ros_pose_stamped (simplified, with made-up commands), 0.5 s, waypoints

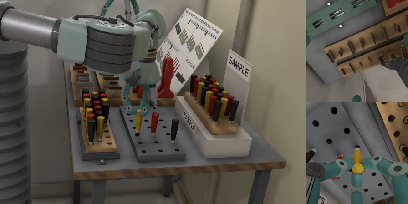R 511 -177 102, 0 0 -100, -42 91 0, 14, tips 0 -14 145, 14 8 145, -12 7 145. L 566 268 248, 0 0 -100, 0 -100 0, 142, tips 0 82 147, 71 -41 147, -71 -41 147. Base. Camera 188 -1100 557, 33 85 -40, 94 -32 10
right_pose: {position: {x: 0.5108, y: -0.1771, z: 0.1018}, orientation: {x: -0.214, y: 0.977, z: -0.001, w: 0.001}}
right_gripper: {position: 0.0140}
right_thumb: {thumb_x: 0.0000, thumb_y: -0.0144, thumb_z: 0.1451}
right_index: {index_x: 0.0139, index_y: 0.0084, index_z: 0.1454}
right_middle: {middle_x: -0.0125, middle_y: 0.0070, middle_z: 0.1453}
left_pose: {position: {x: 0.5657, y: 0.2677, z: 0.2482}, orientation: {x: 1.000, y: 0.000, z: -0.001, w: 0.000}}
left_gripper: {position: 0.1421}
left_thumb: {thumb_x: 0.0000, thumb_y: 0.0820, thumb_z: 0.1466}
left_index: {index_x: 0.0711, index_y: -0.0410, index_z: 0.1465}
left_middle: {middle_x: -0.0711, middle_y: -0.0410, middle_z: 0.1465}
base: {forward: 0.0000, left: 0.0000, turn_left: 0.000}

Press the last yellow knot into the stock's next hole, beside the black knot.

right_pose: {position: {x: 0.4508, y: -0.1673, z: 0.1518}, orientation: {x: -0.214, y: 0.977, z: 0.001, w: 0.002}}
right_gripper: {position: 0.0114}
right_thumb: {thumb_x: 0.0000, thumb_y: 0.0076, thumb_z: 0.1321}
right_index: {index_x: -0.0141, index_y: -0.0086, index_z: 0.1234}
right_middle: {middle_x: 0.0155, middle_y: -0.0090, middle_z: 0.1243}
left_pose: {position: {x: 0.5655, y: 0.2679, z: 0.2484}, orientation: {x: 1.000, y: 0.000, z: 0.000, w: 0.000}}
base: {forward: 0.0000, left: -0.0002, turn_left: 0.000}
